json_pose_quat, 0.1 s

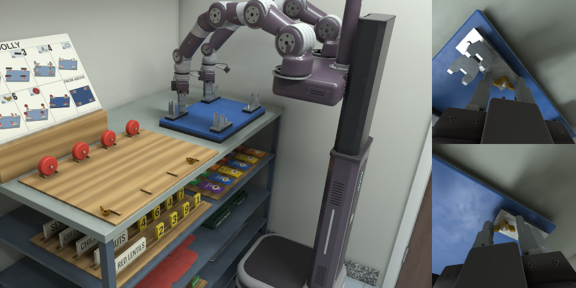R 564 -105 65, 1 0 -100, 65 -76 1, 43. L 563 104 65, 0 0 -100, 65 -76 0, 43. Base. Camera -362 1433 634, 45 -79 -42, -86 -51 5
{"right": {"position": [0.564, -0.105, 0.065], "rotation": [0.002, 0.938, 0.348, 0.004], "gripper": 0.043}, "left": {"position": [0.563, 0.104, 0.065], "rotation": [0.001, -0.938, -0.346, 0.001], "gripper": 0.043}, "base": [0.000, 0.000, 0.000]}

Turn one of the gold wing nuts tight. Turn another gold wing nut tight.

{"right": {"position": [0.564, -0.106, 0.065], "rotation": [0.000, 0.821, 0.572, 0.003]}, "left": {"position": [0.562, 0.105, 0.065], "rotation": [-0.001, -0.821, -0.571, -0.002]}}
